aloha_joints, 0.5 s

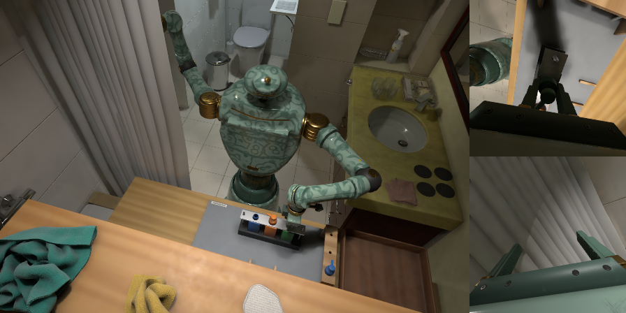R joints 101 140 -13 111 -98 77 14, 108 -548 674, 87 -48 14, -40 -85 -35, 110. L joints 96 50 -83 112 -129 117 116, 458 226 159, 0 0 -100, 100 6 0, 32. Torso joints 302. Base. Camera 1043 144 1213, -62 -17 -76, -28 96 2
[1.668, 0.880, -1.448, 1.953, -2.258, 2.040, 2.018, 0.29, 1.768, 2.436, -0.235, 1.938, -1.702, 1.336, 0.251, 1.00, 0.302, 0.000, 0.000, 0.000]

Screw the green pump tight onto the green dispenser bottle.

[1.771, 0.891, -1.585, 1.961, -2.157, 1.924, 1.030, 0.25, 1.766, 2.436, -0.233, 1.937, -1.702, 1.336, 0.252, 1.00, 0.301, 0.000, 0.000, 0.000]
